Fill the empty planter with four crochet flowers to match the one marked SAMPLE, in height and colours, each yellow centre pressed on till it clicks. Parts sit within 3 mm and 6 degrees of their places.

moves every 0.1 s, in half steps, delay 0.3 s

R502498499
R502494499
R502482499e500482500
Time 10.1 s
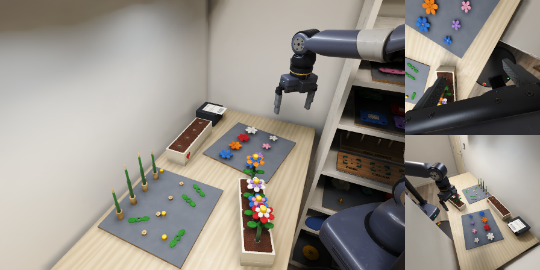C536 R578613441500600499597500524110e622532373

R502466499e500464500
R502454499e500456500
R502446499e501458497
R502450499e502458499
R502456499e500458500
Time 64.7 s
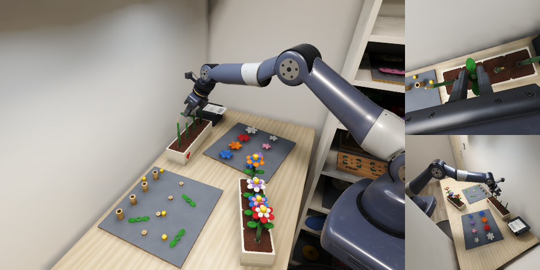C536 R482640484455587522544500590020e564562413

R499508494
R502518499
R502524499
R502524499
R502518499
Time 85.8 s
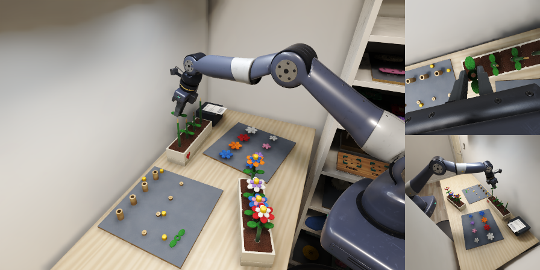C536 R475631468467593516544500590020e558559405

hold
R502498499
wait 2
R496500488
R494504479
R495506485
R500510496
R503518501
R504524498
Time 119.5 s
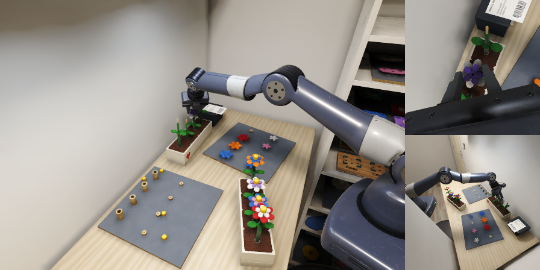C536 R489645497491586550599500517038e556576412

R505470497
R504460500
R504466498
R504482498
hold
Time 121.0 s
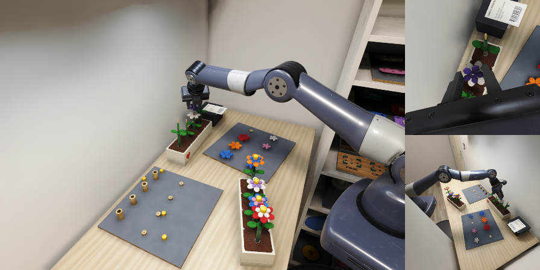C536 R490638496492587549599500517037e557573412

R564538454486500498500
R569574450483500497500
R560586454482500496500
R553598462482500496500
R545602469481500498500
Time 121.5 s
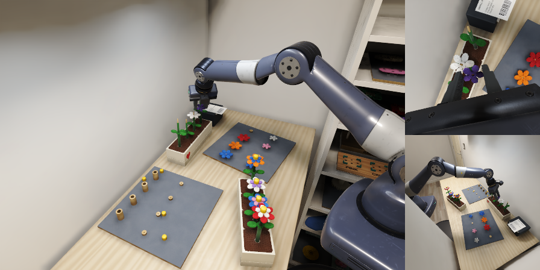C536 R501640488492590542598500518037e563557409

R536606473481500498500
R529606479483500497500
R521596487485500496500
R513580494487500497500
R504560496493500499500
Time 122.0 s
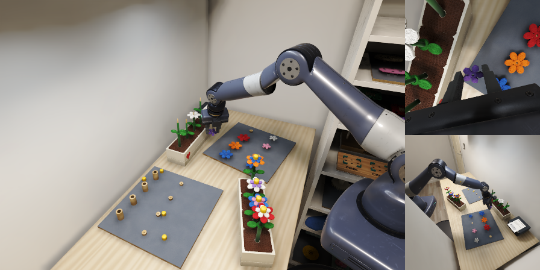C536 R512668480495596526598500518037e563564414

R502536499
R502516499
R502506499
hold
R502500499
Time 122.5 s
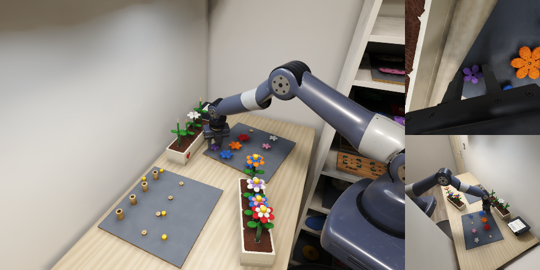C536 R513683480496598521598500517037e562575417

hold
hold
R502500499500500500510
R502500499500500500508
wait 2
R500490500
R501478502501496502500
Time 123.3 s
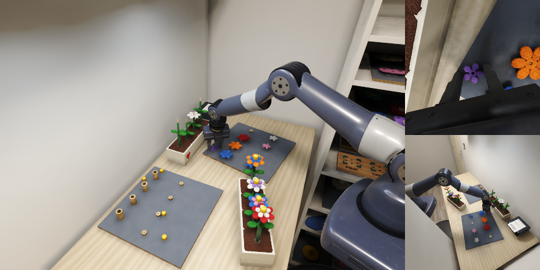C536 R513683479496598521598500518045e562575417

R499474503506488504500
R499482503512476505500
R498488501514468506503
R500490500515466508500
R498490501516466510500
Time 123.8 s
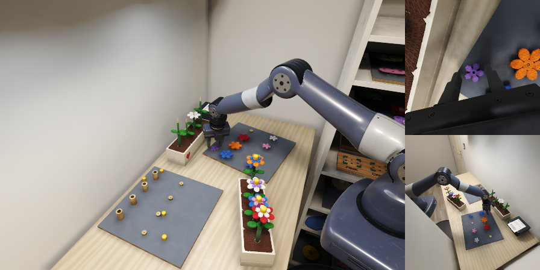C536 R513680480493597523597501524045e563571417

R498490501516466510500
R500492500515466508500
R498492501517466507500
R498494501515470508500
R500494500510478506500
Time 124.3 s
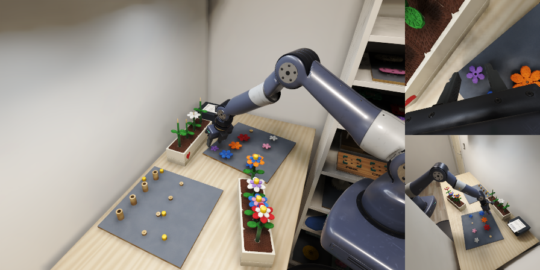C536 R512678480477592532584503553048e566564416

R503496501506486504500
R502498499504492503500
R502500499503496501500
hold
hold
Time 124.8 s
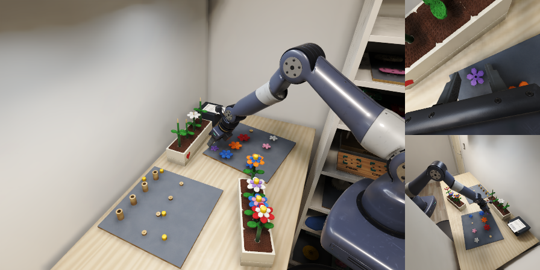C536 R512677481465587535571500570048e568562417

hold
hold
R501498497
R499498498
hold
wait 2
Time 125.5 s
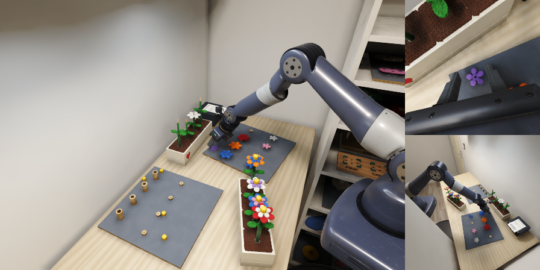C536 R511677480465587535570500571048e568562417

R504516498
R505532497500498500496
R504530498
R502520499500500500497
R502510499
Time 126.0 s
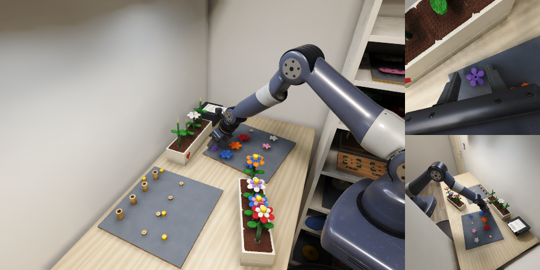C536 R512680480464587535570500571045e567565418

R502506499
hold
hold
hold
R502502499500500500496
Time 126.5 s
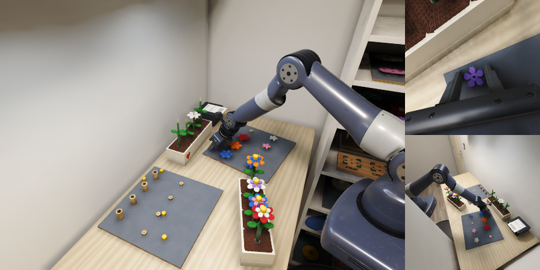C536 R512683480464587535570500571042e567567419

hold
R502502499500500500496
hold
R502502499500500500496
R502502499500500500505
hold
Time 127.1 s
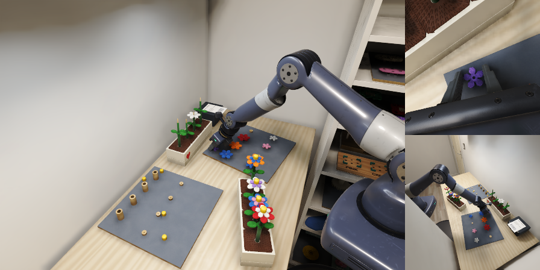C536 R511683480464587535570500571037e567567419

hold
R502482499500500500490
R502458499
R496424502
R491400504500498500500
R481390512
R470390517
R461398524500498500500
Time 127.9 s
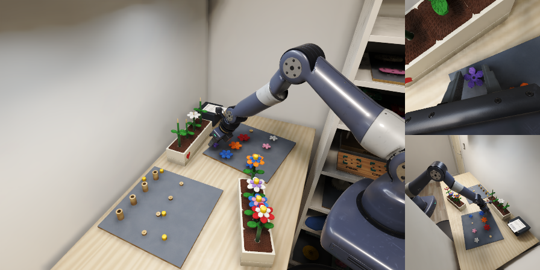C536 R511672481464586535570500571037e569557415

R452404533
R440422546
R433444554500498500500
R443466547
R461488533
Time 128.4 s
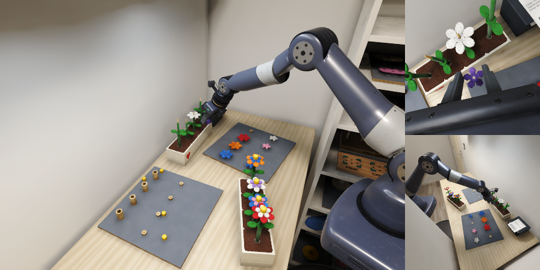C536 R500645487464587534569500572037e569553413

R477496521
R489498510
R497498504
R500500500
hold
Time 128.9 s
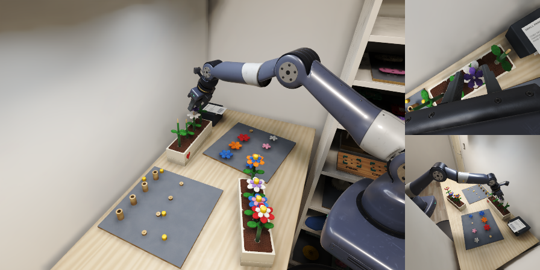C536 R489640497464587534568500573037e565566416

hold
R503506501
R501514502
R501518502
R502516499
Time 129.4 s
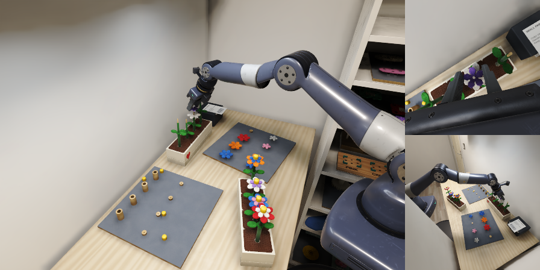C536 R488640497463587534568500573037e564567417

R504516498
R502516499
R502514499
R502510499
hold
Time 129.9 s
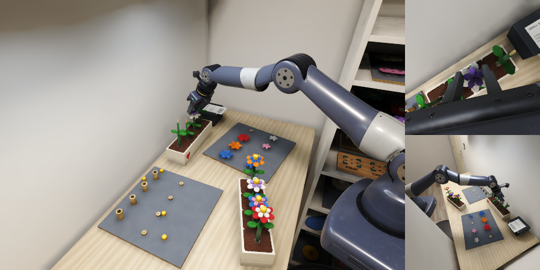C536 R488645498463587534568500573037e564570417

hold
R502500499500500500510
R502500499500500500508
hold
hold
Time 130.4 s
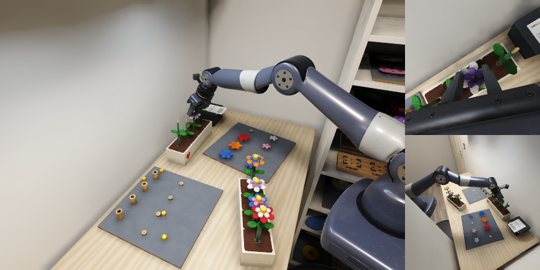C536 R488647498463587534568500573037e564571418

R504498496
R515488486500502500500
R531482473499504498500
R555494450496512497500
R576520433494518496520
